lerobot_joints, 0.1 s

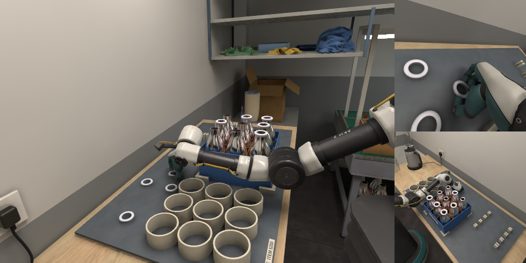R joints 53 5 49 -23 -72 58, 684 -348 914, 12 9 -99, 55 -84 -1, 21, tips 16 22 106, 17 72 107, 6 44 70, -10 41 62, -21 39 57. Torso joints 352. Base. Camera 408 422 1409, 20 -91 -36, -98 -20 -5
{"j1.pos": 52.8, "j2.pos": 4.7, "j3.pos": 49.2, "j4.pos": -22.7, "j5.pos": -72.4, "j6.pos": 58.3, "grip.pos": 22, "thumb_x.pos": 16.2, "thumb_y.pos": 22.3, "thumb_z.pos": 105.9, "index_x.pos": 16.7, "index_y.pos": 72.0, "index_z.pos": 106.9, "middle_x.pos": 6.5, "middle_y.pos": 44.0, "middle_z.pos": 70.4, "ring_x.pos": -9.7, "ring_y.pos": 40.7, "ring_z.pos": 62.4, "little_x.pos": -21.5, "little_y.pos": 39.4, "little_z.pos": 56.5, "t1.pos": 351.9, "forward.pos": 0.0, "left.pos": 0.0, "turn_left.pos": 0.0}

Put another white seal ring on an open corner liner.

{"j1.pos": 54.7, "j2.pos": 5.0, "j3.pos": 52.6, "j4.pos": -21.9, "j5.pos": -77.0, "j6.pos": 55.8, "grip.pos": 21, "thumb_x.pos": 16.3, "thumb_y.pos": 22.1, "thumb_z.pos": 105.8, "index_x.pos": 16.6, "index_y.pos": 71.9, "index_z.pos": 106.7, "middle_x.pos": 6.5, "middle_y.pos": 44.0, "middle_z.pos": 71.1, "ring_x.pos": -9.8, "ring_y.pos": 40.8, "ring_z.pos": 62.8, "little_x.pos": -21.3, "little_y.pos": 39.3, "little_z.pos": 56.6, "t1.pos": 351.9, "forward.pos": 0.0, "left.pos": -0.1, "turn_left.pos": 0.0}
